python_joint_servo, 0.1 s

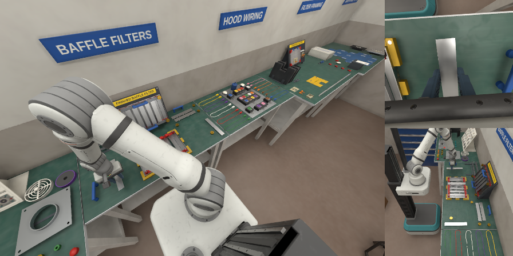R joints -42 39 117 1 25 40, 408 312 56, -1 0 -100, -3 100 0, 29. Torso joints 543. Base. Camera -13 108 769, 53 -36 -77, -56 -83 0
arm.servo_j([-0.729, 0.679, 2.034, 0.012, 0.434, 0.691])
arm.gripper.move(0.029)
torso.move(0.543)
base.move(0.000, 0.000, 0.000)

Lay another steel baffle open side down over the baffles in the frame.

arm.servo_j([-0.646, 0.620, 2.117, 0.008, 0.413, 0.614])
arm.gripper.move(0.023)
